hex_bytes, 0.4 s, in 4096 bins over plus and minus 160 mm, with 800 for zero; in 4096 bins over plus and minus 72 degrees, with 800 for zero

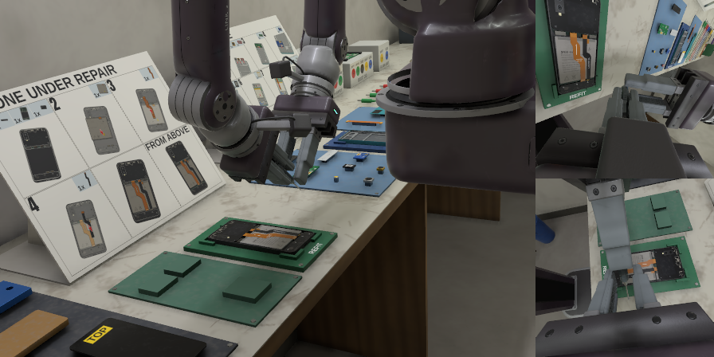R 4 324 914, -32 75 -58, -88 -1 48, 26. L -9 311 889, 38 67 64, 33 -75 58, 12. Base. Camera 428, -3 34 94, 100 9 0

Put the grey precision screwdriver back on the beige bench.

8067F781B8057FF800FFA8008008008018047FDFF5800800800
